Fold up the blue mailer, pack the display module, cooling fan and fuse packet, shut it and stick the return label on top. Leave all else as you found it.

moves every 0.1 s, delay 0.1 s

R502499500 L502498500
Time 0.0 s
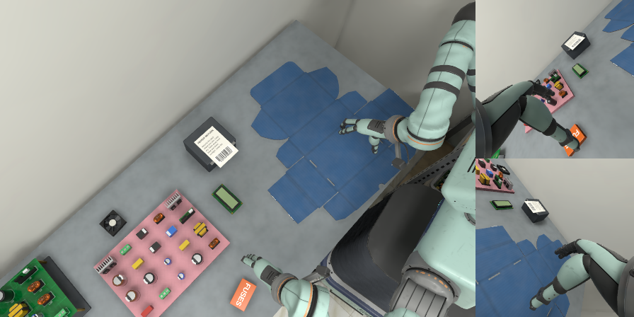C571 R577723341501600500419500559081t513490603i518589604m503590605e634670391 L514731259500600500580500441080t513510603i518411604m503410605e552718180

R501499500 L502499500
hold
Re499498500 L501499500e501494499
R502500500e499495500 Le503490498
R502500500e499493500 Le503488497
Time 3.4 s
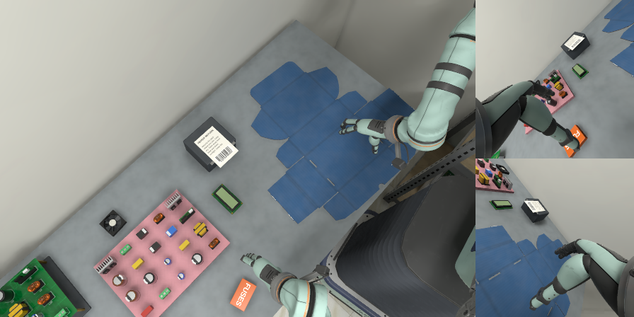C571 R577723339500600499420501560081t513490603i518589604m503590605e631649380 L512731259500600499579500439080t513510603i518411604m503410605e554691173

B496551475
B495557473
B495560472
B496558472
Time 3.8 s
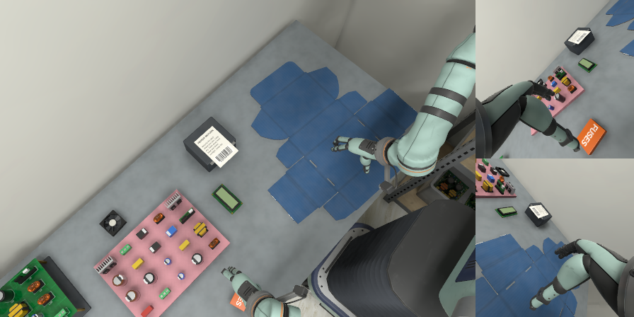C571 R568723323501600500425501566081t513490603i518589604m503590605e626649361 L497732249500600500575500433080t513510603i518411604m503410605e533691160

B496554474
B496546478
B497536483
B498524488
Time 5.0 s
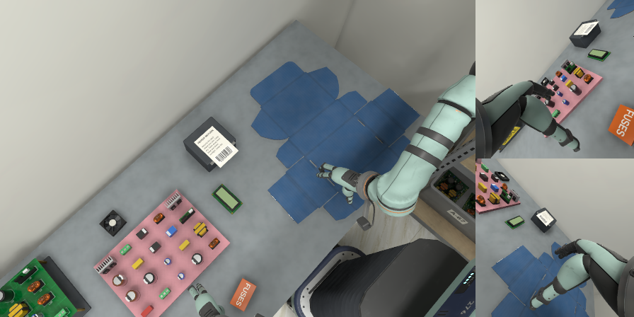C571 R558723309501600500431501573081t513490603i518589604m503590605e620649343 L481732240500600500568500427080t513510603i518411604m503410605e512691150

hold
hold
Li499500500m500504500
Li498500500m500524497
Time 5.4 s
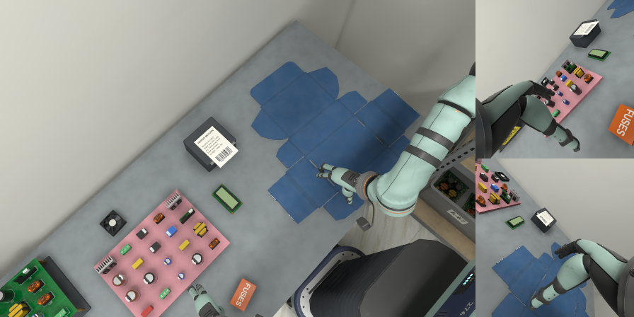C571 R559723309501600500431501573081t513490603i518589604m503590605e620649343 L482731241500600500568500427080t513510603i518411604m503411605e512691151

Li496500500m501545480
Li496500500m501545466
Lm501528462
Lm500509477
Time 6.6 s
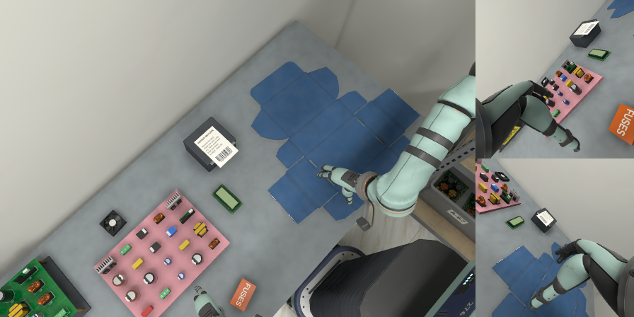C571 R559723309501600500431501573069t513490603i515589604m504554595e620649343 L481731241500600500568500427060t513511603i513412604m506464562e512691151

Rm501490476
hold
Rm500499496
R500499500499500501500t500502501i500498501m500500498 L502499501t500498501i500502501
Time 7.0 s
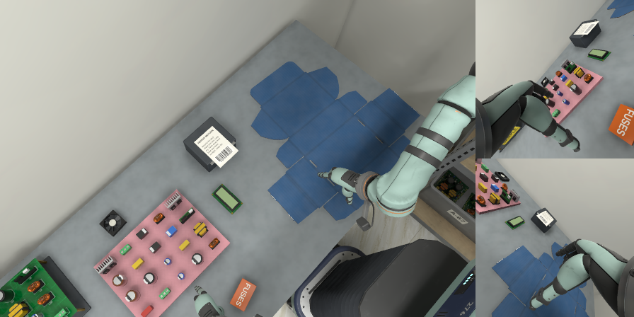C571 R559723309501600500431501573060t513490603i513588604m505537564e620649343 L481731241500600500568500427060t513511603i513412604m506464562e512691151

R494503502494501504500t500507501i500493499 L506501509500501500500t500493501i500507499
R486507506488503509500t500510498i500488494 L512503519499503500500t500490498i500512494
R477511513480506514500t500512494i500487489 L517506530499504500500t500488494i500513489
R472514520473508519500i500490488 L521509538499505500500i500510488
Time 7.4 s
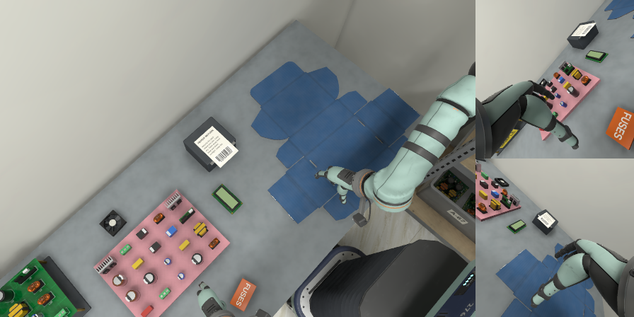C571 R553725310491599487434504575048t512496603i513576602m505537562e626659348 L485733246500600499566499425048t512504603i513424602m506464562e508695157

R475514527470509521500i500497494 L524510541499506500500i500503494
R481513532469510521500t497498492i500498496 L524510540499506500500t497502492i500502496
R489510536469511521500 L524510539499506500500e495527543
R497507538469511521500t499499488 L523509539499506500500t499501488
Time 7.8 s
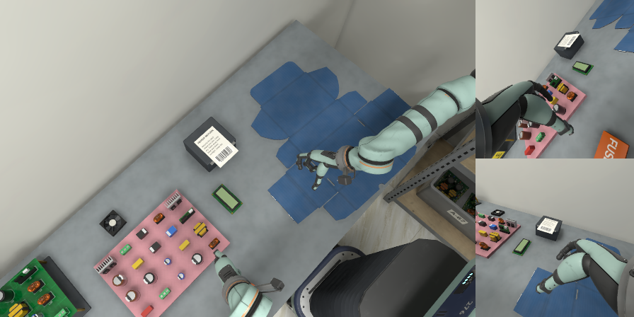C571 R541731321460577449441522578033t514508601i513569592m505537562e642681354 L494739264500600497560497420032t514492601i513430592m506464562e504707175

R504504539468511521500t499501493 L523510540499506500500t499499493
R510500539468510521500t500503495 L523510539499505500500t500497495
R512495533474508518500t500503501i500496500 L519508531499504500500t500497501i500504500
R510492525482506514500t500499500i499500500e516508497 L514504522500504500500t500501500i499500500
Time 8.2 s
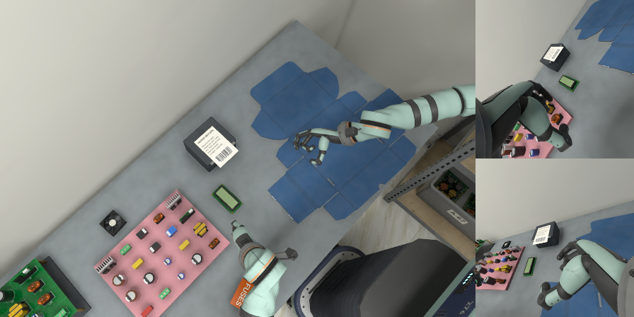C571 R542731337435531431443541572031t513509592i513569591m505537562e657690353 L504744281500600494553495415031t513491592i513431591m506464562e504714193

R508492519486505511500t500501499e517529491 L511503518500503500500t500499499
R508491516486505511500i500502500e518544485 L510504517500503500500i500498500
R511486520482505515500e518558475 L513506523500503500500
R516476530476507521500e514565466 L518508533499504500500
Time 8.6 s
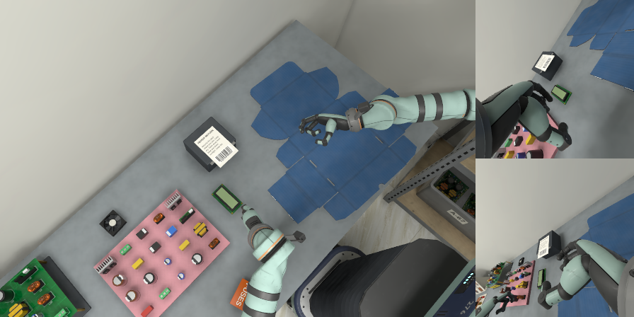C571 R546727347426503432441546566030t513510591i513569591m505537562e665707347 L509746290500600493548494413030t513490591i513431591m506464562e506716203

R521468537474508525500e506559463 L522510538499506500500
R522463539474509528500e496547466 L523511540499506500500
R521459537476509529500e487537470 L523510539499506500500
R521458536478510528500 L522510538500506500500
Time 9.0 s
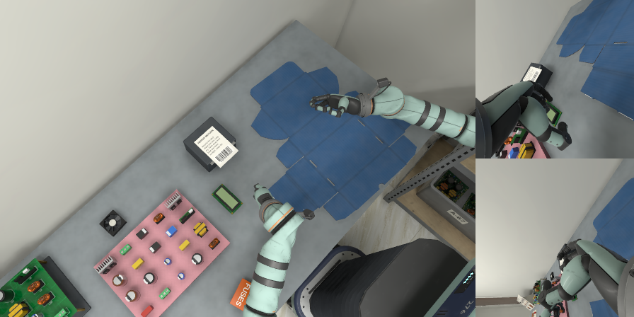C571 R554711364427452450431545557030t513510591i513569591m505537562e665727333 L518752308499600490541492409030t513490591i513431591m506464562e512718221

R522459536479510528500 L521510538500505500500
R524462536480510528500 L522510539499505500500
R527464536480511528500 L520508534500505500500
R530467537480512529500 L515506526500504500500
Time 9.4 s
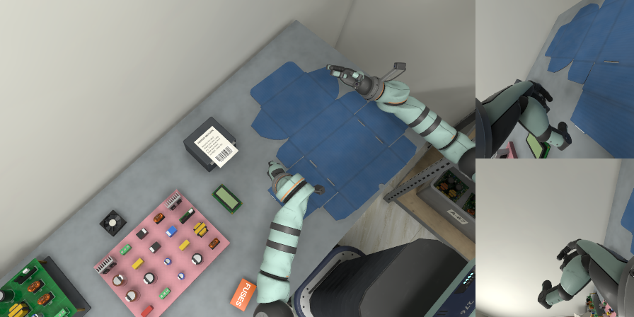C571 R565694383449416481424533556030t513510591i513569591m505537562e655736324 L528757325499599488533489406030t513490591i513431591m506464562e521717237

R533472537481513529500 L509503515
R535477537480514528500 L503500504501501500500
R538483536479514528500
R541490535479514529500
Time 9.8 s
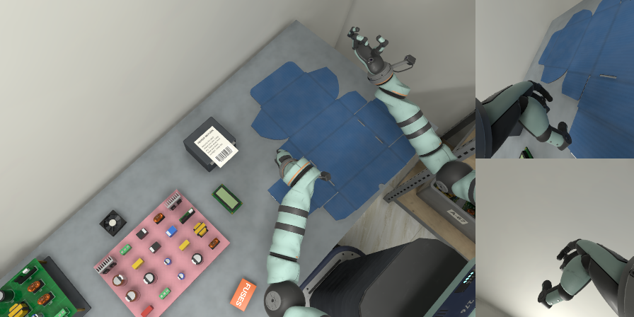C571 R582683402487402515426519564030t513510591i513569591m505537562e638739316 L531758331498599488530489405030t513490591i513431591m506464562e523716241

R543499534478514529500
R544507532476514529500
R543514529475514528500
R541521524474514528500
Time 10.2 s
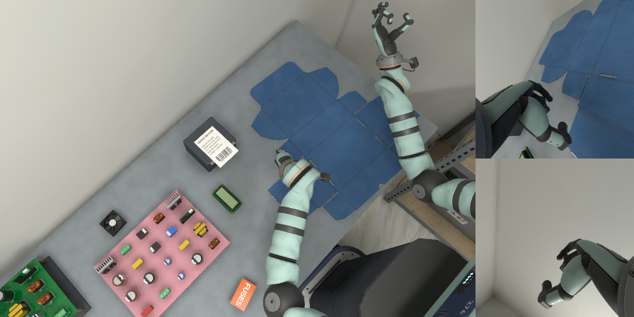C571 R603686419532417545434514574030t513510591i513569591m505537562e618732311 L531758331498599488530490405030t513490591i513431591m506464562e523716241

R538529519473513528500
R534535514473512527500
R529539508473511527500
R524543503472510527500
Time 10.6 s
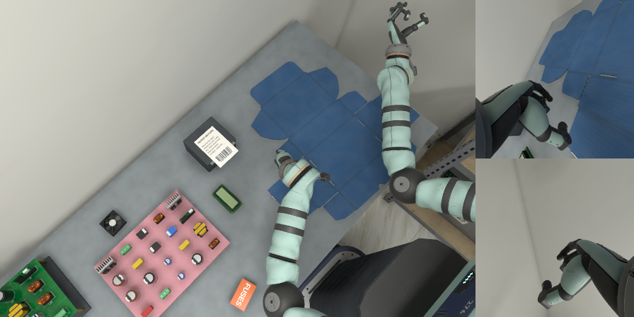C571 R621702428568458561442521579030t513510591i513569591m505537562e599714310 L531758331498599489530490405030t513490591i513431591m506464562e523716241

R518546498471509527500
R512548493470507527500
R506548488470505528500e496423530
R501546483471505528500e510429534
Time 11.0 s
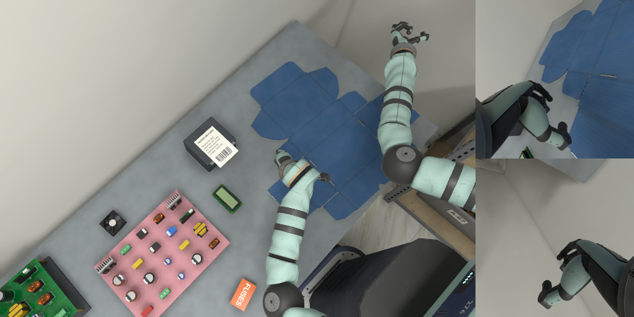C571 R629723428580507559442531575030t513510591i513569591m505537562e591692316 L531758331498599489530490405030t513490591i513431591m506464562e523716241

R495544478471503528500e522436537
R489539476472501529500e525455532
R487534472472500530500e522477524
R487529469472500530500e519493520
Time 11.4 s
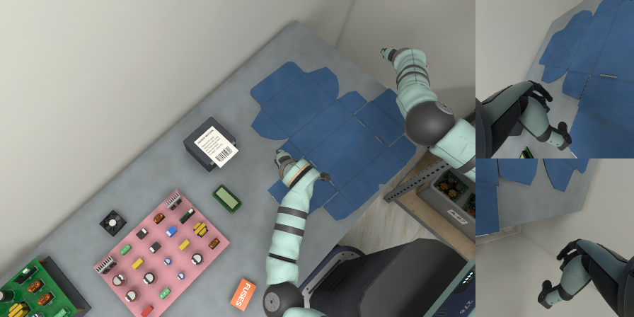C571 R625745419568560542430534563030t513510591i513569591m505537562e597668328 L531758331498599489530490405030t513490591i513431591m506464562e523716241

R486522468474499530500e516501516
R484517469477499530500e515507515 L500499499
R487510474481499526500e513509512
R491504481486498520500e511509510
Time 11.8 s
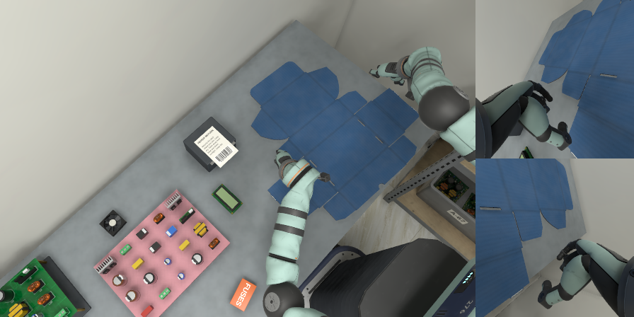C571 R615758403526596509415518550030t513510591i513569591m505537562e604667336 L531758331498599488530490405030t513490591i513431591m506464562e523716241

R496501488492499512500e507507506
hold
hold
hold
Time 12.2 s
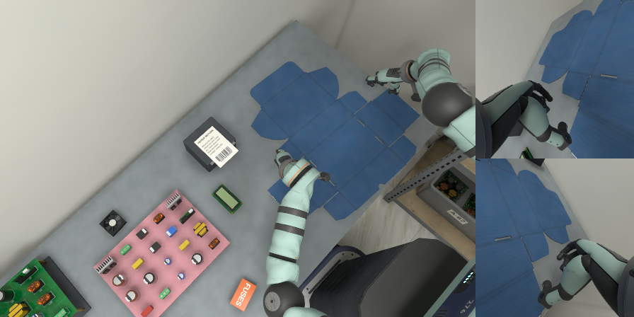C571 R612758399512599500412510547030t513510591i513569591m505537562e606668337 L531758331498599488530490405030t513490591i513431591m506464562e523716241

R501498499500500500500
hold
hold
L500497498
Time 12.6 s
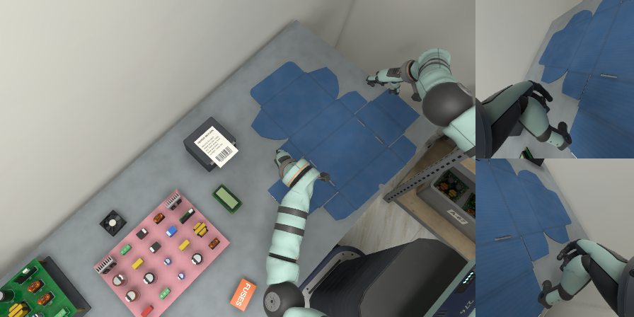C571 R612758399512599500412511547030t513510591i513569591m505537562e606668338 L531758331498599488530490405030t513490591i513431591m506464562e523716241

hold
hold
L501498498
R500499498e494514496
Re486530488 L500498499
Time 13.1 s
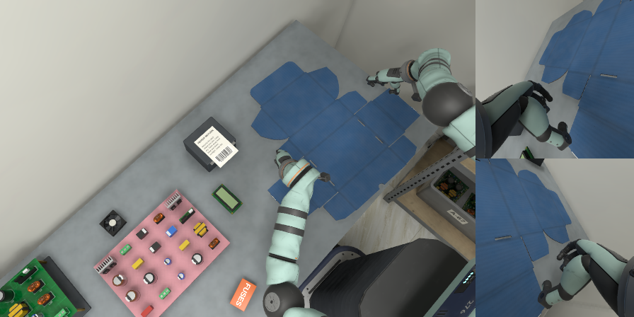C571 R613758399512599500412510547030t513510591i513569591m505537562e605670337 L531758331498599488530490405030t513490591i513431591m506464562e523716241

R500498499e485540484
R500498499e489545483
Re495547483
Re500546484
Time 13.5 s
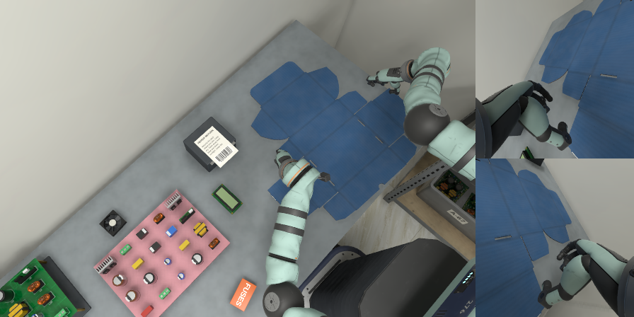C571 R613758399512599499412511547030t513510591i513569591m505537562e600689329 L531758331498599488530490405030t513490591i513431591m506464562e523716241

Re506546486
Re511546488
Re516543489
Re521542491
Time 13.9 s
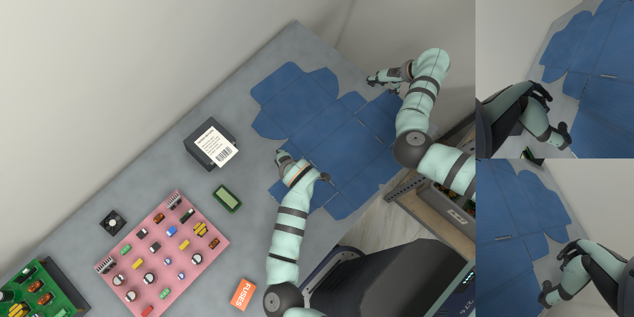C571 R612758399512599500412511547030t513510591i513569591m505537562e604708323 L531758331498599488530490405030t513490591i513431591m506464562e523716241

Re526540493
Re531538495
Re536535497
Re540532500
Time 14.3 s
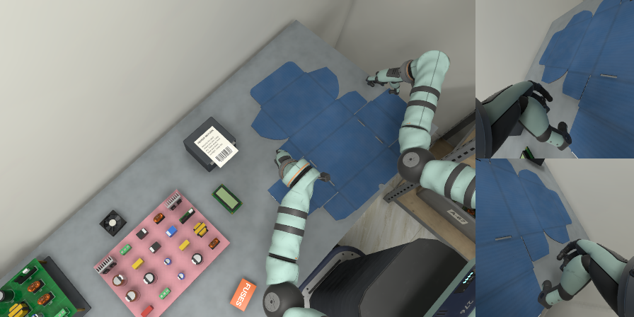C571 R612758399512599500412511547030t513510591i513569591m505537562e617724321 L531758331498599489530490405030t513490591i513431591m506464562e523716241

Re542526502
R501499499e529515503
Re512505502
hold
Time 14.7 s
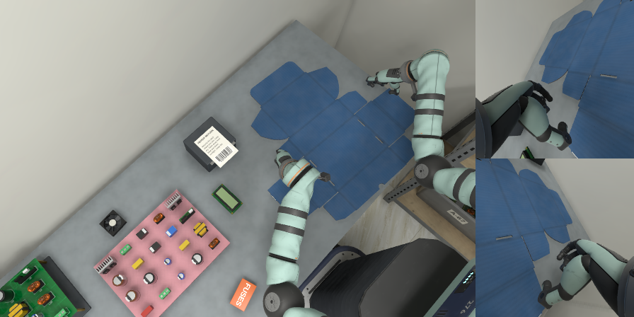C571 R612759399512599500412511547030t513510591i513569591m505537562e628731321 L531758331498599488530490405030t513490591i513431591m506464562e523716241

hold
R499506500 L500507501
R497514502 L500516503
R496518502 L500520504
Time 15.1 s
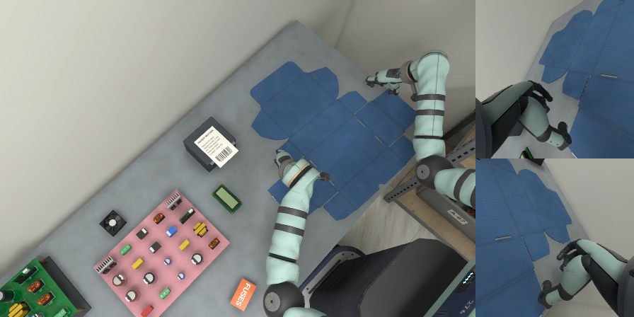C571 R612761399512599500412511547030t513510591i513569591m505537562e629732321 L531761332498599488530489405030t513490591i513431591m506464562e524717242

R496519502 L500520504
R497516501 L500517503
R498512499 L500513501
R498510498 L501511499
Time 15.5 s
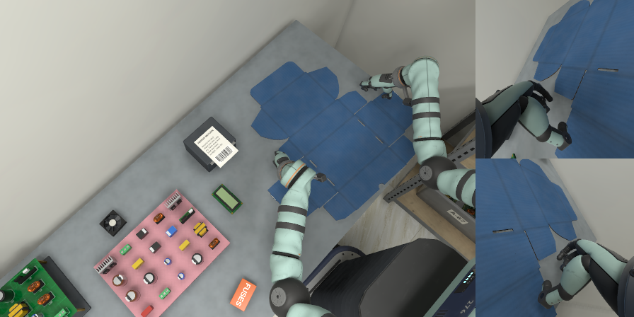C571 R610770401512599500412511547030t513510591i513569591m505537562e632734320 L530769334498599488530489405030t513490591i513431591m506464562e528719243

R499509498 L501510499
R500508498 L501509499
R499507499 L501507499
R500504498
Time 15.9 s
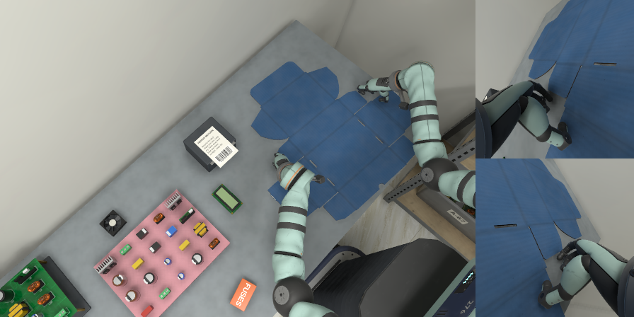C571 R610774400511599500412510547030t513510591i513568590m505537562e633734320 L531774334498599489530490405029t513490591i513432590m506464562e529719244

R500503498 L501504498
Li500500502
Ri500501503
L501503499t499500500
R498501496 L503502500i499500503
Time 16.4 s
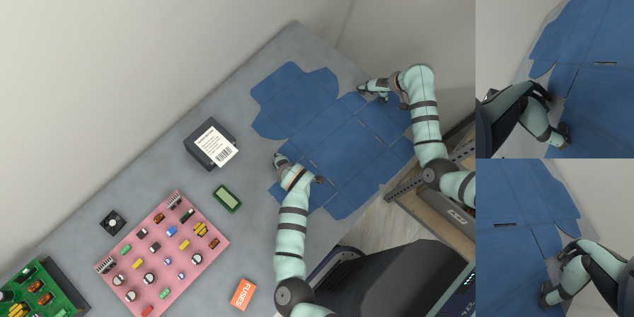C571 R610774400511599501412509547030t513510591i513568590m505537562e633734320 L531774334498599490530491405030t513490591i513432590m506464562e529720244

R496500494 L505501502
R495500493 L508500503
R496499493i499503502 L508499503i499498503
Li499497503
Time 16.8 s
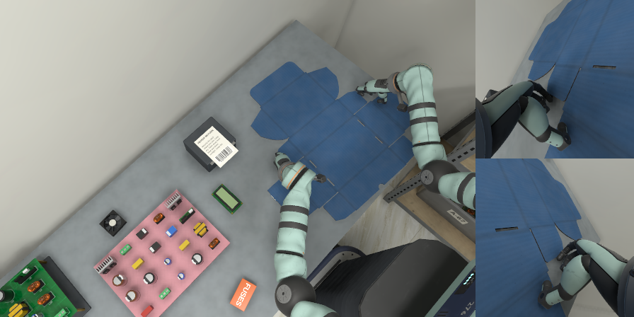C571 R608774399511599500412510547029t513510591i513567592m505537562e632735318 L532774336498599489531490405029t513490591i513434591m506464562e530719245

R498499497 L504499500i499496502
R498495497i500503501 L504495500i499495502
R497489496499499500500 L504489501500500499500i499495501
R496484496497499503500i500503500 L505484502502500497500i499495500
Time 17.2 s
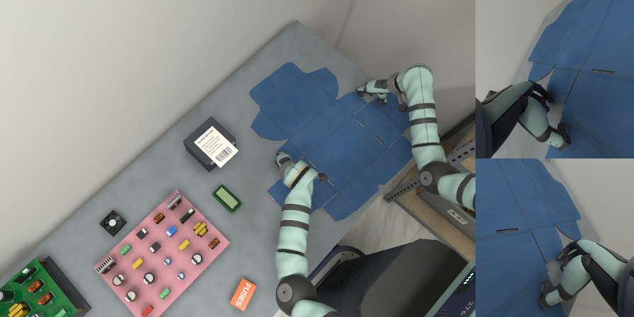C571 R608772398511599500413510548030t513510591i513568593m505537562e631735318 L533773336498599489531490406029t513490591i513433593m506464562e530719245

R494481494495499506500i500503499 L507481503505501494500i500495499
R491480491493499509500 L510480505508502490500
R489481489491499512500 L512480507510502488500
R486484487489499513500i500503500 L516483510511502487500i500495500
